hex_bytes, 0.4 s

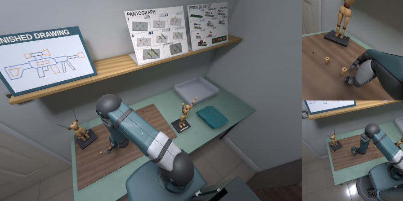R -303 891 349, -24 96 -16, -56 0 83, 16, tips 15 26 124, 15 69 125, 6 43 74. Base. Head -28 47. Camera 947, 0 73 68, 100 0 0

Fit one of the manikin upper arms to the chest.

8708028D08148047BFD3C8027F77FA80280C7FE80E7FE800800800800800800
